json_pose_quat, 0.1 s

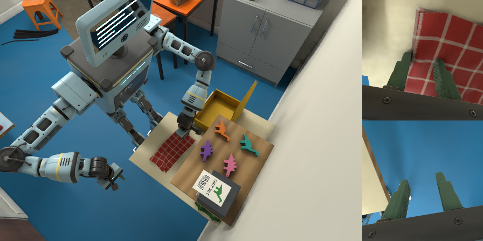R 342 -417 885, 18 0 -98, -1 -100 0, 40. L 432 25 773, -1 -1 -100, -10 -99 1, 35. Base. Camera 742 -372 1936, -30 35 -89, 80 60 -3
{"right": {"position": [0.342, -0.417, 0.885], "rotation": [0.000, 0.996, -0.003, 0.093], "gripper": 0.040}, "left": {"position": [0.432, 0.025, 0.773], "rotation": [0.003, 0.999, -0.052, -0.006], "gripper": 0.035}, "base": [0.000, 0.000, 0.000]}

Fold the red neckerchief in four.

{"left": {"position": [0.432, 0.025, 0.772], "rotation": [-0.001, 0.999, -0.052, -0.005], "gripper": 0.031}}
